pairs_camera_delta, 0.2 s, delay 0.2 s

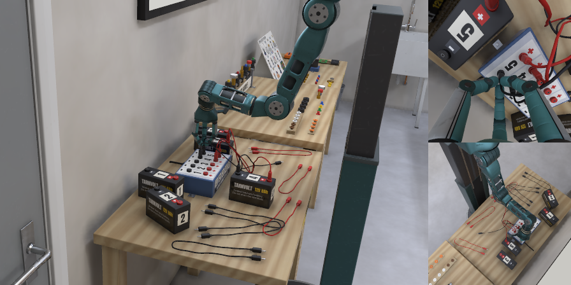R -40 -2 1955, -7 92 39, 5 39 -92, 5, tips 0 -11 152, 9 5 152, -10 6 152. Base. Camera 888, 6 -92 -39

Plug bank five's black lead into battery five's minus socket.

position x=+2 y=-28 z=-12 rotation rx=-0.1 ry=+0.0 rz=-0.1 grip=+22 thumb thumb_x=+0 thumb_y=-11 thumb_z=+0 index index_x=+11 index_y=+7 index_z=+0 middle middle_x=-10 middle_y=+5 middle_z=+0 | base forward=+0 left=+0 turn_left=+0.0
